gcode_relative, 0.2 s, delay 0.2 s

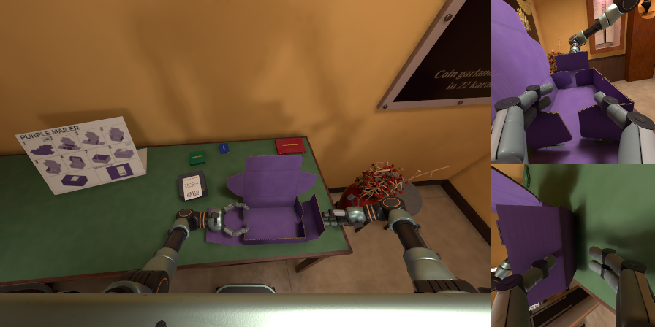R 408 -320 70, 9 82 -57, 1 -57 -82, 49, tips 0 -35 145, 12 32 147, -12 32 147. L 399 -2 91, 4 -100 -3, -98 -4 -20, 62, tips 0 41 145, 12 -37 146, -12 -41 147. Base. Head 0 53. Camera 127 -2 817, 60 0 -80, 0 -100 0

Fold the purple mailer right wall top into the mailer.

T1 G91 G1 X0.3 Y0.5 Z-0.3 A0.0 B0.0 C0.0 S48.4
T1 M100 (thumb) 0.0 1.1 0.8
T2 G91 G1 X0.0 Y0.0 Z0.0 A0.0 B0.0 C0.0 S39.9
T2 M100 (thumb) 0.0 -1.9 -0.2
T2 M100 (index) 0.0 0.4 0.1
T2 M100 (middle) 0.0 2.8 -0.1
